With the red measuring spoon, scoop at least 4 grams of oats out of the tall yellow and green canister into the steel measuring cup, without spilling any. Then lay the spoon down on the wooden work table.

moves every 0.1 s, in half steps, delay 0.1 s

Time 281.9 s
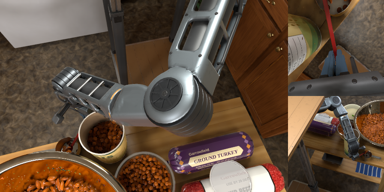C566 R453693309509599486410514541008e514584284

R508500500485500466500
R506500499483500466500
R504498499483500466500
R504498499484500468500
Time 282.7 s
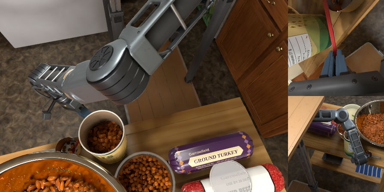C566 R455693308554577465430563532008e487590302

R502496500487500475500
R500496502485500472500
R497498505486500470500
R495498505484502468500
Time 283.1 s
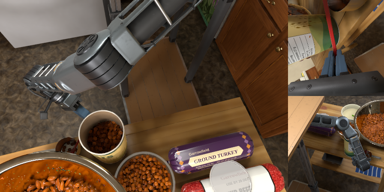C566 R455693308568561459444579525008e479596313

R497496505484502470500
R497496505489500477500
R499496504493500484500
R501496504495500493500
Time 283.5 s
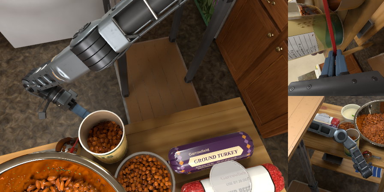C566 R454693308579541454463591517008e472606330

hold
hold
R500498502500502500500
hold
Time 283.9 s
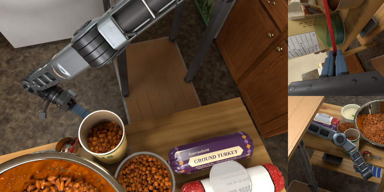C566 R454693309580537453466593515008e471608333

R502496502
hold
hold
hold
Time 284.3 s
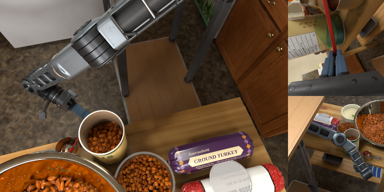C566 R454693309580537453466593516008e471608333

R500496502501500504500
R500494502504500511500
R499492504508500520500
R499492506513500527500
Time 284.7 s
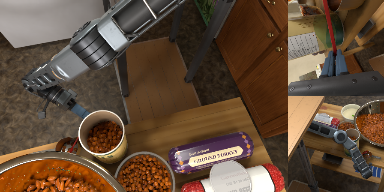C566 R453693309578543454461590518008e472606330

R499490506516498532500
R497490505517498534500
R497490505515500534500
R497490505515500534500
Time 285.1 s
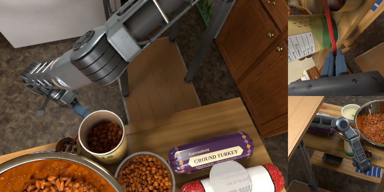C566 R453692309564565460440575527008e478595314

R499492504517498534500
R499492504517498534500
R497490505515500534500
R497490505516500532500
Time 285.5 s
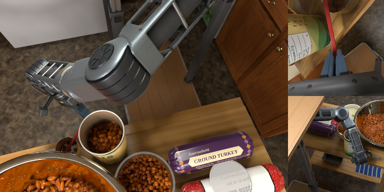C566 R452691310544584469423553535008e489586299

R497490503518500532500
R499490504517500534500
R499484506515500534500
R496472509516500532500
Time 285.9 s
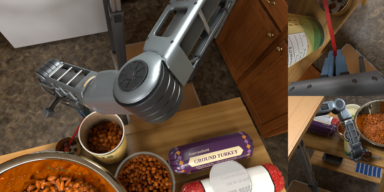C566 R451689311520596480412527540008e503582289

R495444515516500530500
R495418522515500524500
R495402523510500512500e531440480
R495396525505500503500
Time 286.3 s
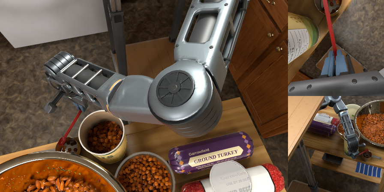C566 R450676314501600491409504542008e517576281

R494394527504498499500
R496392528504498499500
R498392528504496499500
R502396527505490497500
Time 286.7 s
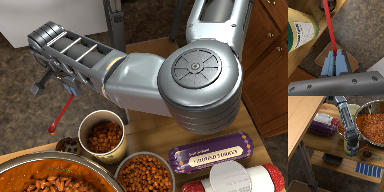C566 R449652320500600494409502541008e519562279

R508416522505478497500
R513440515506470499500
R517466508506466499500
R518486500504462499500
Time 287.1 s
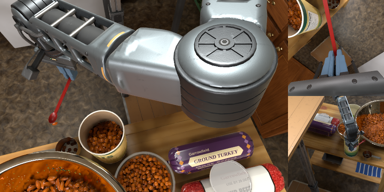C566 R450636323501600498403501524008e522552279

R518496494502462500500
R519498490504462501500
R519498488506464499500
R520496484508464500500
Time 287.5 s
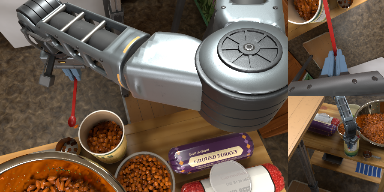C566 R454635321501600502400501495008e527551278

R518494481510464502500
R519492478513468505500
R518490475521472507500
R518488475527476510500
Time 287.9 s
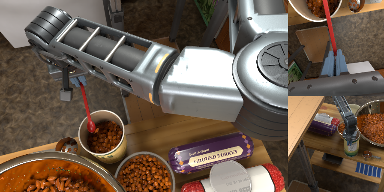C566 R459635317497599511405500469008e538553275

R516488475528482512500
R516486475530488513500
R513486476534494515500
R511488478534498515500
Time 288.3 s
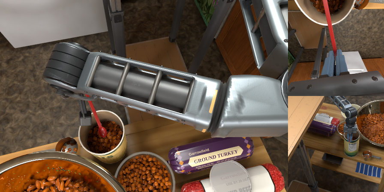C566 R462632310485593532410500457008e556562274

R511492476534500515500
R514496474534500515500
R515502470534500515500
R515508470534500515500
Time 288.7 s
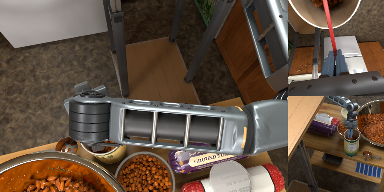C566 R465631305474579555410500457008e568576276

R515518470532500515500
R512528472528500512500
R509524479519500508500
R506516489511500506500
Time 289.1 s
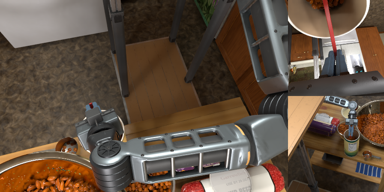C566 R468637298466561571410500457008e574592281

R503508497
hold
hold
hold
hold
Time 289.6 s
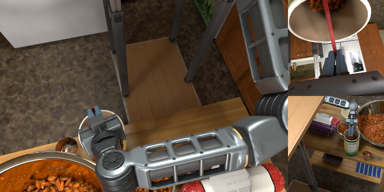C566 R469639297465558573410500457008e574596282

hold
hold
R498496502
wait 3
R500502502
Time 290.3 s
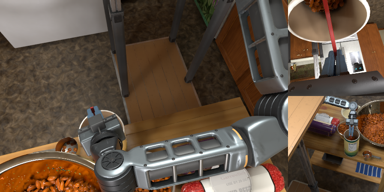C566 R468638297465558573410500457008e574595282

R500510502502500500500
R500522502504500501500
R500530500504500501500
R500534498503500503500
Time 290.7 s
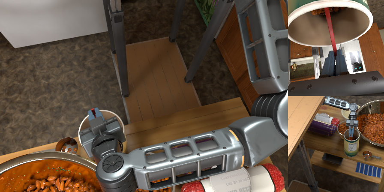C566 R468642297465557574410500457008e573598283

R498538498503500503500
R498538498
R500536500
R500530500491500496500
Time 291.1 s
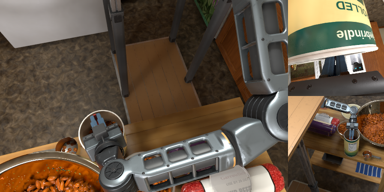C566 R468651296464555576410500457008e571603284

R500524500483500492500
R500516500481500492500
R503512497481500492500
R503508495483500492500
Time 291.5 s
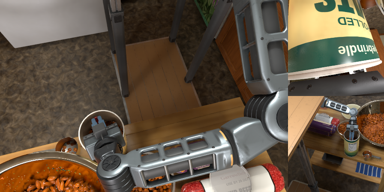C566 R468657295467565569410500457008e571601283

R503502495487500493500
R502490498489500494500
R500478502491498496500e503482495
R499472506493500496500
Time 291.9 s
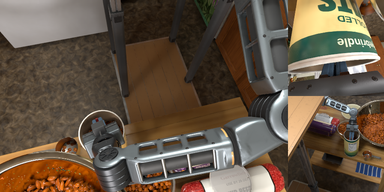C566 R469656295470572563410500457008e571596282

R499470506493500496500
R496468507491500496500
R496470511489500496500
R495474515485500493500
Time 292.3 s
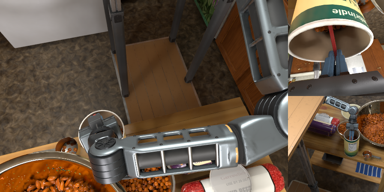C566 R468650296472576559410500457008e571592280

R494476517481500492500
R493480521477500491500
R491482525476500489500
R487480530478500489500
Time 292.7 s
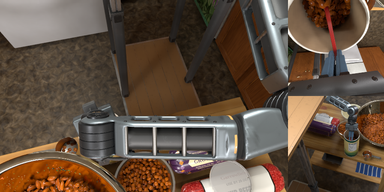C566 R467646299477586546410500457008e569582277

R487478534481500492500
R483478539481500492500
R483482541478500489500
R483490541472502486500e431456495
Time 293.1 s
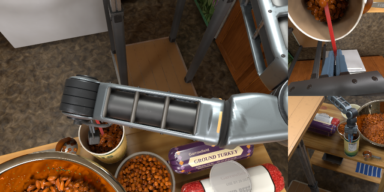C566 R463642307484593532410500457008e560571275

R484494537470500485500
R487498530468500485500
R493502525466500485500
R494500517470500487500
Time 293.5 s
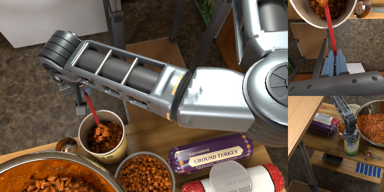C566 R460642313496599510410500457008e544560274

R496500511474500488500
R498500508481500492500
R501500506489500496500
R501498504495500497500
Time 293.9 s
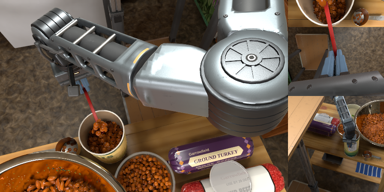C566 R459642315503600492410500457008e530554277

hold
R500496502
hold
hold
